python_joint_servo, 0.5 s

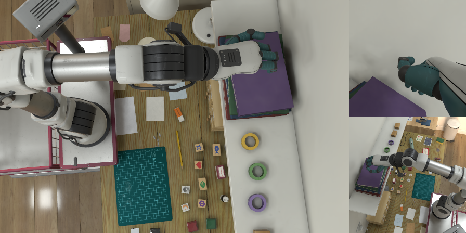R joints 15 -13 10 95 17 36 -16, 776 -77 670, 45 4 -89, 89 7 45, 0, tips 51 88 72, 21 83 125, 4 83 125, -12 84 122. Camera 589 -298 1376, 1 16 -99, 100 -8 0
arm.servo_j([0.264, -0.228, 0.182, 1.652, 0.290, 0.621, -0.273])
arm.gripper.move(0.000)
arm.move_thumb(0.051, 0.088, 0.072)
arm.move_index(0.021, 0.083, 0.125)
arm.move_middle(0.004, 0.083, 0.125)
arm.move_ring(-0.012, 0.084, 0.122)

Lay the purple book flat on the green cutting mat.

arm.servo_j([0.268, -0.083, 0.249, 1.648, 0.202, 0.463, -0.201])
arm.move_thumb(0.052, 0.088, 0.073)
